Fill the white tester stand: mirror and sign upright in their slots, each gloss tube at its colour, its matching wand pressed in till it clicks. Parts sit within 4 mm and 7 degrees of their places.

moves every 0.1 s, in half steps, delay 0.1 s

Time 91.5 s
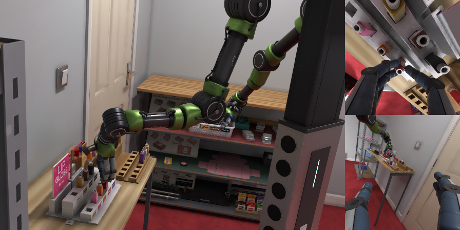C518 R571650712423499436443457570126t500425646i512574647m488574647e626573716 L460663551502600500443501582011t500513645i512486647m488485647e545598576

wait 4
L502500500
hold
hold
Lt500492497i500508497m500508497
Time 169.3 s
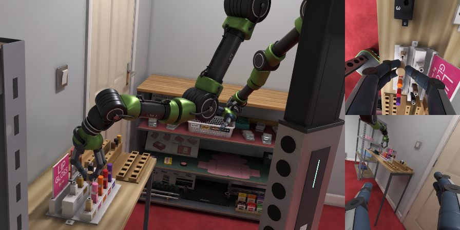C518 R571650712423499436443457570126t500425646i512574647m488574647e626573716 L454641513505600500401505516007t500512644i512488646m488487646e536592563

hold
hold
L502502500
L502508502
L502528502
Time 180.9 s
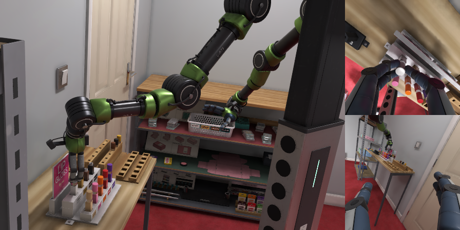C518 R571650712423499436443457570126t500425646i512574647m488574647e626573716 L441649522502600494458506590007t500512644i512487646m488488646e519581556

L504522501
L504528501
L504528501
Lt500480490i500517493m500517493
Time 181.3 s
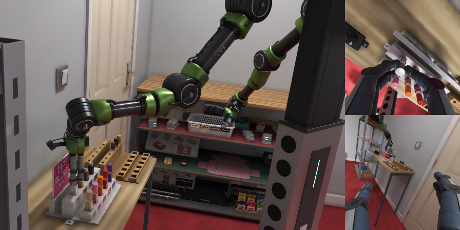C518 R571650713423498436443457570126t500425646i512574647m488574647e626573716 L440650522501600494457506590007t500511644i512487646m488488646e519580556

hold
hold
L504512501t500490496i500509497m500509497
L504498501t500501500i500501500m500501500
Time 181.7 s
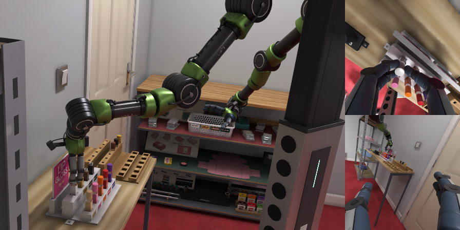C518 R571650713423498436443457570126t500425646i512574647m488574647e626573715 L440650522501600493457506590007t500511643i512486646m488487646e518580556

L504498499t500502500i500499500m500499500
L504494499t500503500i500498500m500498500
L506478499t500503500i500497500m500496500
L507458505t500507501i500494500m500492500
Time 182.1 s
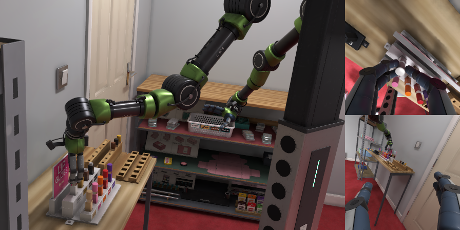C518 R570650712423499436443457570126t500425646i512574647m488574647e626573716 L440649522502600494458506590012t500514644i512484646m488486646e519581556

L508450527t500508501i500493500m500492500
L512458557502498500500i500496500m500495500
L517474586502496500500t500504501
L520490608502494502500
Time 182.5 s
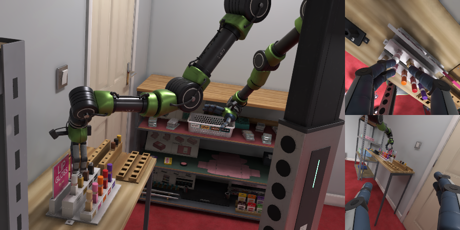C518 R571650712423499436443457570126t500425646i512574647m488574647e626573716 L442642529502600495457506590026t500522645i512478646m488478646e522584559

L524500620502492502500
L524504624502492502500
L524504622502490502500
L524504622502490502500
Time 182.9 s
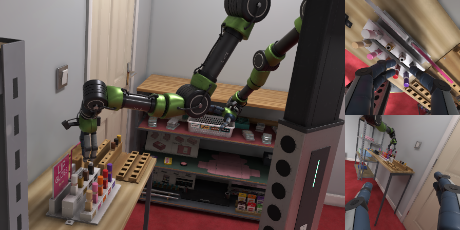C518 R571650712423499436443457570126t500425646i512574647m488574647e626573716 L445642550501600495453505588028t500523645i512478646m488478646e531592570

L524504622504490501500
L522506622504490501500
L522506622504490501500
L522506624504490501500
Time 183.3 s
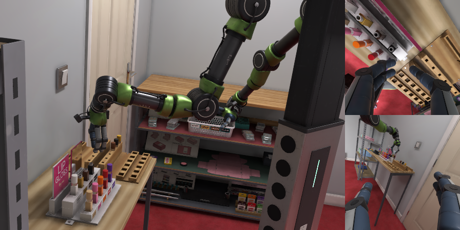C518 R571650712423499436443457570126t500425646i512574647m488574647e626573716 L449643572501600497447503585028t500523645i512478646m488478646e540597580

L524504624504490501500
L524504622502490502500
L524506622502490502500
L524508620502492502500
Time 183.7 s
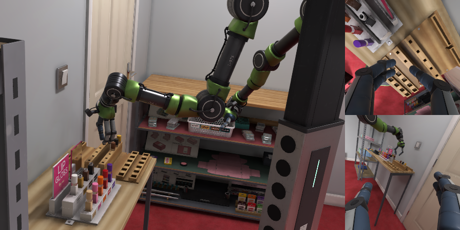C518 R571650712423499436443457570126t500425646i512574647m488574647e626573716 L453644595500600498442502581028t500523645i512478646m488478646e548599586

L521514614504494501500
L519522604504496501500
L515532573
L510538539
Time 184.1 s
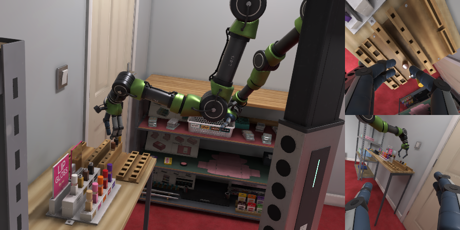C518 R571650713423499436443457570126t500425646i512574647m488574647e626573716 L456647615500600500439500579028t500523645i512478646m488478646e552600590

L506530513
L503518504
hold
hold
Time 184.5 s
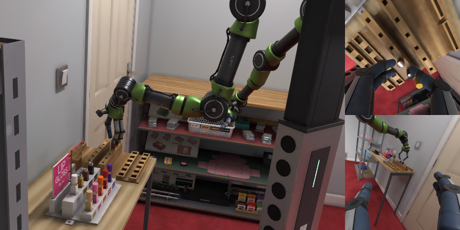C518 R571650712423499436443457570126t500425646i512574647m488574647e626573716 L457652619500600500439500579028t500523645i512478646m488478646e553600590

hold
L502512498500498500500
L502526498t500498500i500503500m500502500
L502534498t500496499i500502500
L502532498t500498500i500502500
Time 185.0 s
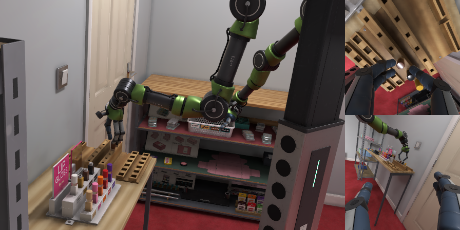C518 R571650713423499436443457570126t500425646i512574647m488574647e626573716 L457654619500600500438500578027t500523645i512478646m488478646e553600590

L502522498500500500500t500496499i500502500m500503500
Lt500501500i500499500m500499500
Lt500497499i500502499m500502499
Lt500498501i500503501m500503501
